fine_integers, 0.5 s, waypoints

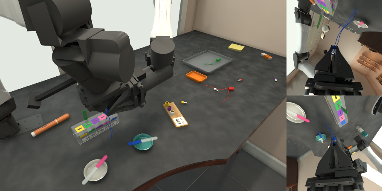R 284 -55 149, -25 45 -86, -94 10 32, 9. L 275 -30 120, 0 -98 -20, 97 5 -25, 13. Camera 623 -146 447, -66 43 -61, 54 84 0
28372,-5458,14933,-18883,22501,7898,876,27526,-3009,11988,12044,15597,-12740,1287

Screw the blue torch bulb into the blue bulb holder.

28228,-5313,15032,-5001,31835,8288,0,27533,-3016,12003,12044,15595,-12740,287
